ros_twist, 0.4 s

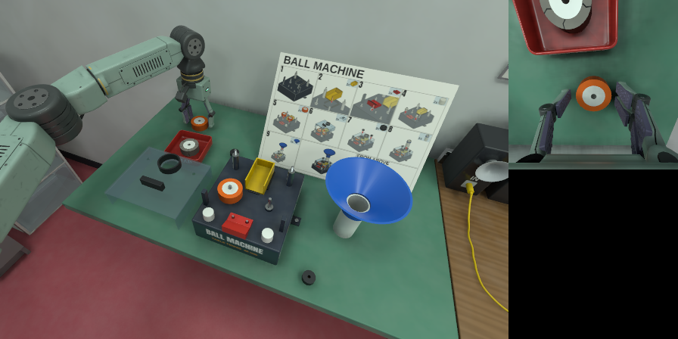R 830 -297 27, 0 0 -100, 42 91 0, 74. Base. Camera 131 -409 556, 66 -7 -75, -8 -100 3

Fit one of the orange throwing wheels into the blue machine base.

twist: {linear: {x: 0.000, y: -0.001, z: -0.017}, angular: {x: 0.00, y: 0.00, z: 0.00}}
gripper: {position: 0.074}
cmd_vel: {linear: {x: 0.000, y: 0.000}, angular: {z: 0.000}}
